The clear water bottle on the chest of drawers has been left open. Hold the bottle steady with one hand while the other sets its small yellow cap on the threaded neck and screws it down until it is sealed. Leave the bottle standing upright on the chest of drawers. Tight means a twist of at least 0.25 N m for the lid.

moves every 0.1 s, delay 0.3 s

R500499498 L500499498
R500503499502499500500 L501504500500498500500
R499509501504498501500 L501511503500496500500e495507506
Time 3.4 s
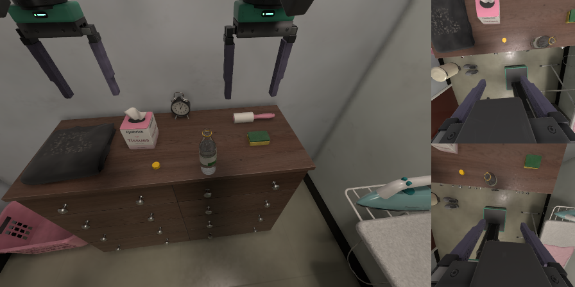C546 R517549330500600500599500512080e566506276 L437550332500600500599500512080e423508261

R498519504508497501500e514506500 L500523507500491500500e493511508
R496531506512494502500e522512501 L500537512500485500500e492515511
R494540508516492503500 L501548516500481500500e490521515
R493545509518491504500 L501555517501478500500e491523518
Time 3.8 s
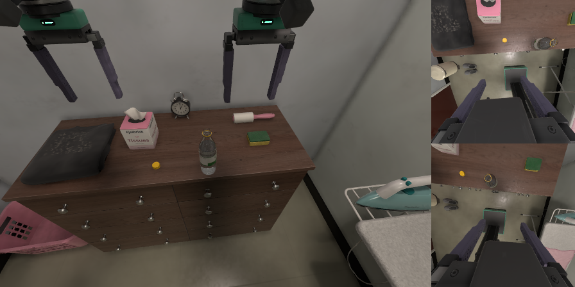C546 R516552330499600504599500514080e567506275 L437554333500600500599500517080e422509262

R492546509519491505500e526520501 L500557517501477500500
R491546509519491506500e526526506 L501558517501477500500e498525519
R491546510519490507500e524531509 L501558518501477500500
R489546510519490508500e524542513 L500558517501477500500
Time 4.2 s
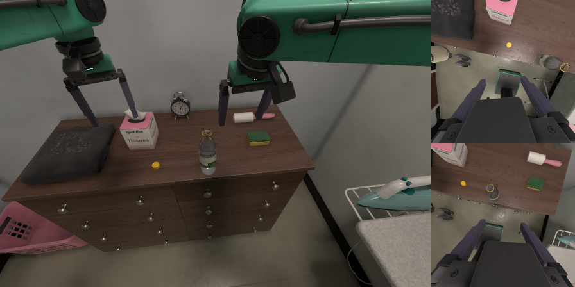C546 R514571334493596528597499526080e577511274 L437576340500600499589500546080e418517267

R488546510518490508500e523554515 L500558517501477500500e505532520
R488545510518490509500e519561513 L500559517501477500500
R488543512518491510500e516562507 L499558515501478500500
R488540512517491510500e510560502 L499555514501479500500
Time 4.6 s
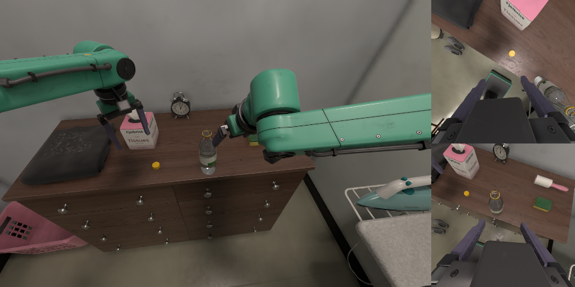C546 R509591339478583551592500540080e588525278 L437602348500600499568501573080e419528276

R489535511515492508500e504549500 L500547511501481500500e515536514
R491528511512494507500 L499538508502484501500e512532511
R493520509509496505500 L498528505502489501500
R495512506506497503500 L499517503501493500500
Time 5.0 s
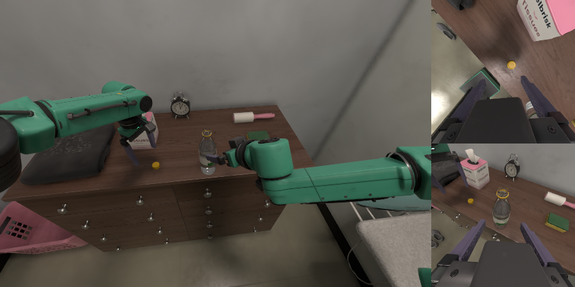C546 R503609344460564565585501552080e594550282 L437627355500600499540501592080e424542284

R497505504503498502500 L500508501
hold
hold
hold
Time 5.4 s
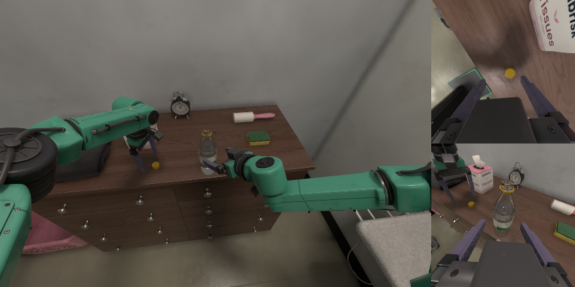C546 R499616348451554569582500557080e594561282 L437638357500600500526500597080e428553287

R500500499
hold
L499498498
L499498497
hold
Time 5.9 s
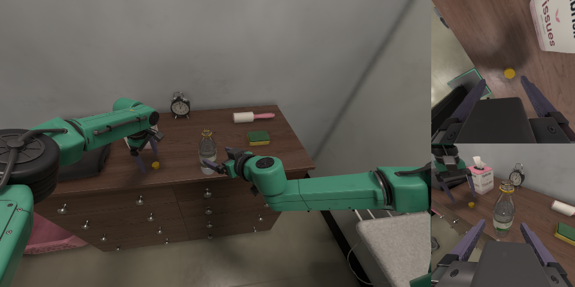C546 R499617348451553569582500558080e594562282 L437638358500600500526500597080e429553287

hold
R499500501 L500500498
R493507509 L501507498
R485514519 L500515499
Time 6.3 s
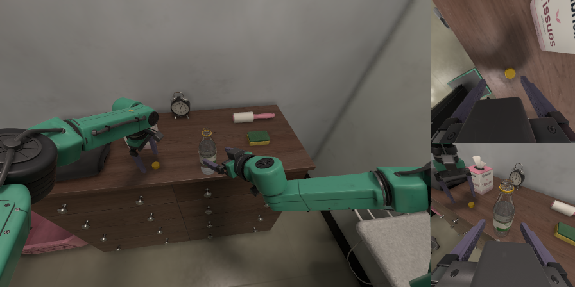C546 R499617348451553569582500558080e594562282 L436638357500600500526500597080e428553287

R480520527 L500521499
R478522530e469513521 L500523499
R483517523e475510515 L500518498
R490510513e483507509 L500510498
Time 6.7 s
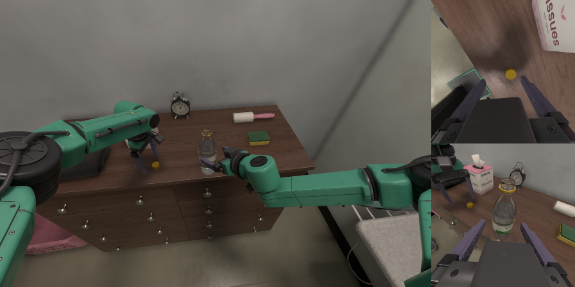C546 R496620353451553569582500558080e589564286 L436641358500600500526500597080e429555288

R496504505 L500504497
R499501501 L501501497
hold
hold
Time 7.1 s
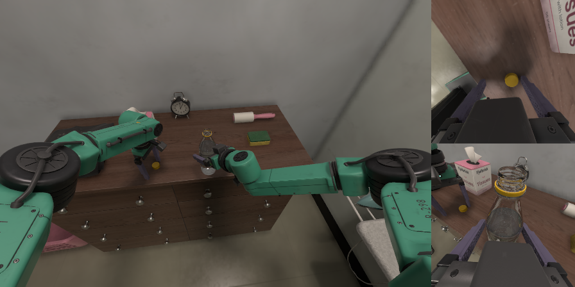C546 R489628363451553569582500558080e580568291 L437650357500600500526500597080e433561287

R499499499
R499499499500500500478 L500499498500499500460
L500499497500499500460
L501498497500500500460
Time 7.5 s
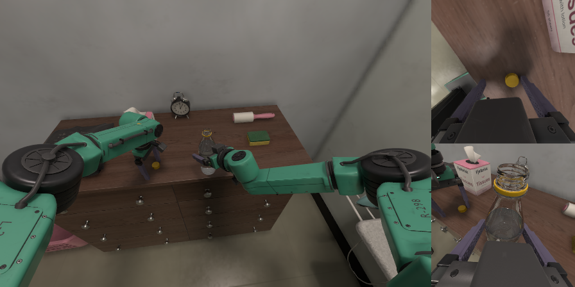C546 R489629364451553569582500558080e579569292 L436650357500600500526500597080e433562288

L500498498501500500486
hold
L499499498500500500500
hold
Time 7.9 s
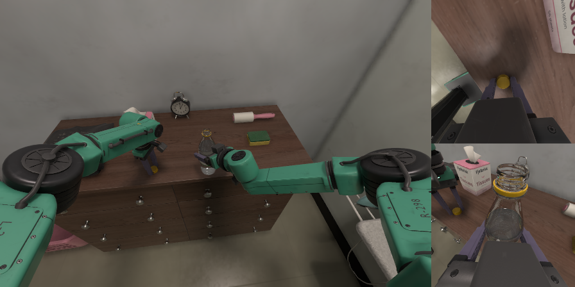C546 R488629364451553569582500558063e579569292 L437650357500600500525500597032e433562288

L501499497500500500496
hold
hold
hold
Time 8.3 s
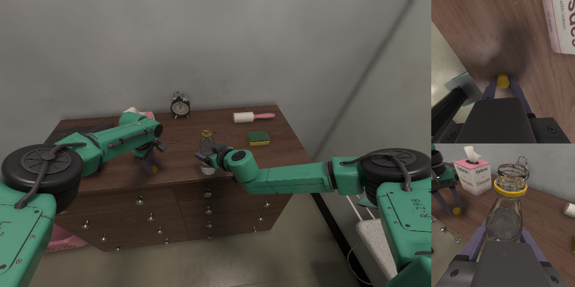C546 R488629364451553569582500558061e579569292 L436650357500600500525500597031e433562288

hold
hold
R500498497
L500499497
hold
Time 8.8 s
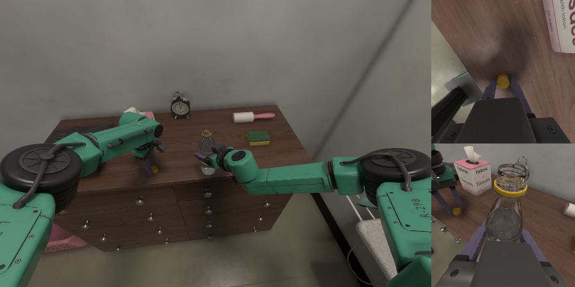C546 R488629364451553569582500558061e579569292 L437650357500600500525500597031e432561288

hold
R499496499501500500496 L500492497500499500500
R497494499 L500484497500497500500
R493492498 L500470498500493500500
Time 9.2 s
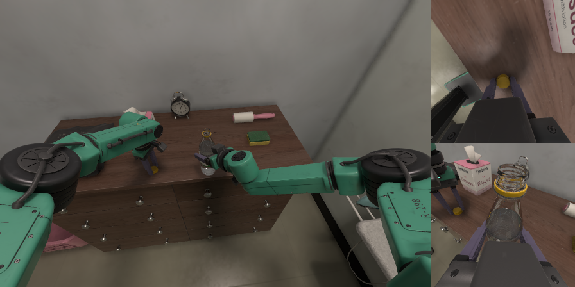C546 R488629363451553569582500558061e579569292 L437650357500600500525500597031e432561287

R488492497e495498503 L501458498500490500500e493474498
R483492496e486497508 L502448497500488500500e494469497
R479494496500501500506 L504442496500486500500e496469497
R477496496 L507440497499485500500e501473496
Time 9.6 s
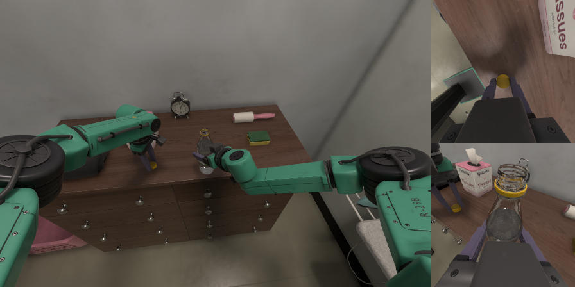C546 R486627363451553569582500558060e578568292 L437641357500600500518500598031e429556286

R477499496500500500500 L510440497499485499500e506475497
R479501496 L515442498500486499500
R482502496 L521444497500486500500
R486502496 L530448497499485500500
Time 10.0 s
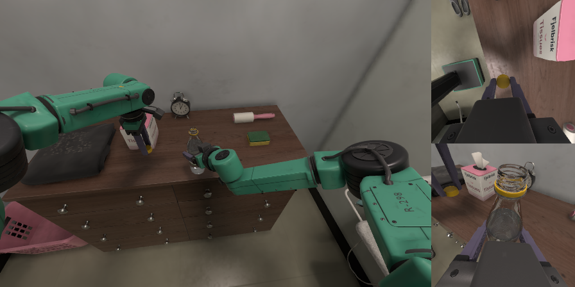C546 R477626362451553570582500557060e571568296 L439617357500600500497500600031e426542284

R491503497 L537455497499486500500
R496503498 L544469497500487500500
R498502498 L546482497500488500500e534495505
L540495497500490500500
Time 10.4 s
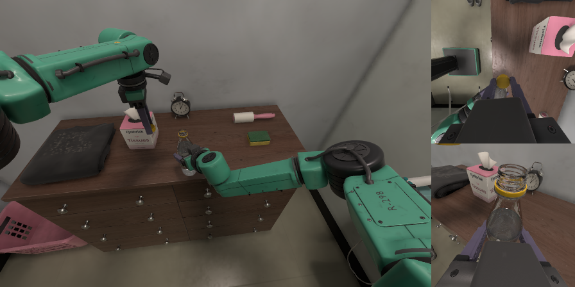C546 R469627361451553570582500557060e565570298 L450593357500600500475500597031e431532283

L531503498500492500500
L519507498500495500500
L509506498501497500500
hold
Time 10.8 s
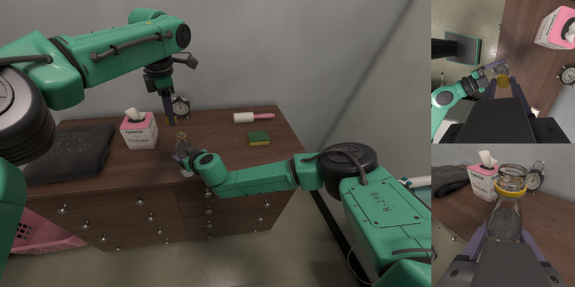C546 R468629361451553570582500557060e562571298 L467587356500600500459500591031e443529285

L500501498
L500500498500500499500
hold
hold
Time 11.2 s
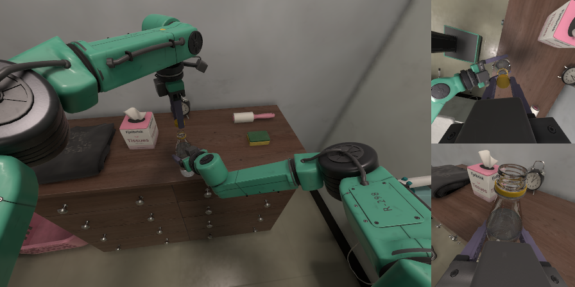C546 R468629361451553570582500557060e562571298 L472589356500600500455500589031e447530285

hold
hold
L499506496500500500490
L498513496
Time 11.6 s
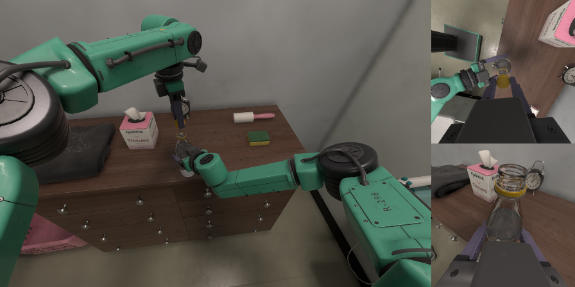C546 R468629361451553570582500557060e562571298 L472589356500600500455500589031e446530285

L498514497
L499512497
L500509498
L500506498
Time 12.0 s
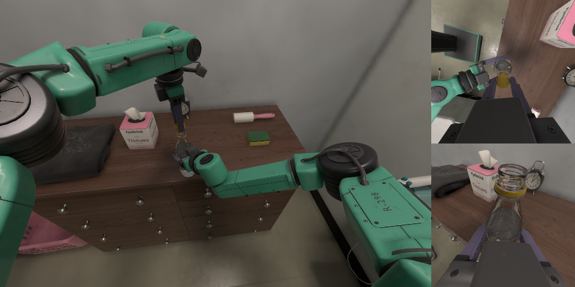C546 R468629361451553570582500557060e562571298 L471593356500600500455500589031e445530286

L500505498
L500504498
L500502498
hold
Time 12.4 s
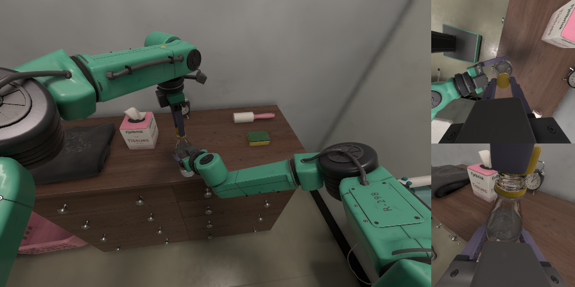C546 R468629361451553570582500557060e562571298 L471597356500600500455500589030e444532286

hold
L499501498500503500500
L499503498500508500500
L500503498501522500500
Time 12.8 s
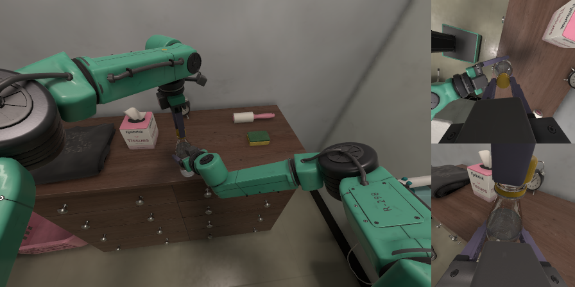C546 R468629361451553570582500557060e562571298 L471598356500600500455500589030e443532286

L500502498500537500500e501505502
L500502498500548500500
L500502499500554500500
L500502499500557500500e501508503
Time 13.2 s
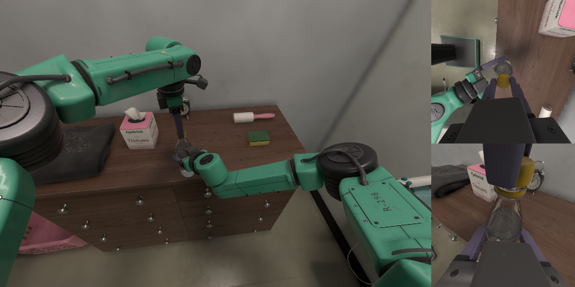C546 R468629362451553570582500557060e562571298 L471599356500600501477500597030e442533286

L500502498500557500500
L501502498500557501500
L500502498500557500500
L500502498499557500500e502506502
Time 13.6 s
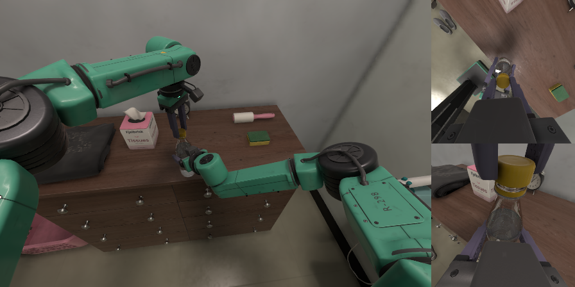C546 R468629362451553570582500557060e562571298 L471599356500600500555499584030e442535287

L500502498500557500500
L501502498500558500500
L500502498500558501500
L500502498500557501500e502505501
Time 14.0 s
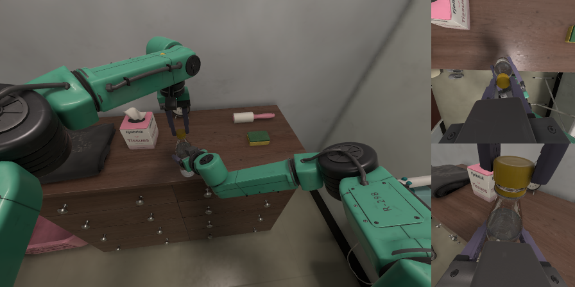C546 R468629361451553570582500557060e562571298 L472599356500600500599500513030e441537288

L500502498500557500500
L500502497500557500500
L500502498500557500500e501504501
L500502498500557500500
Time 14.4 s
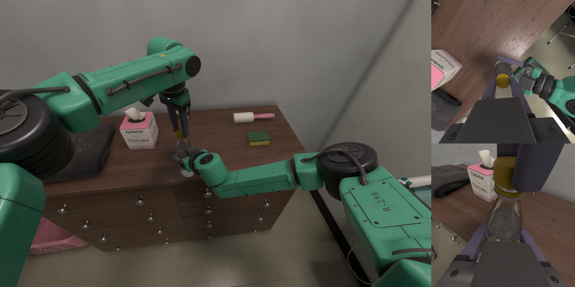C546 R468629362451553570582500557060e562571298 L472599356500600500574500433030e440539288

L500502497500557501500
L500502497500558500500
L499502498500557500500e500505501
L499502498500553500500
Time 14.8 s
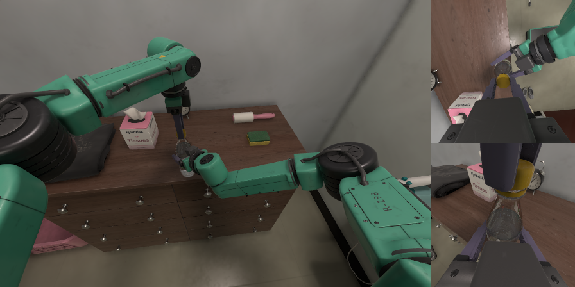C546 R468629362451553570582500557060e562571298 L472599356500600500498500400030e439541288

L499502497500547500500
L499502498500535500500e501501500
R500499499 L499502498500522500500
L500502498500512500500
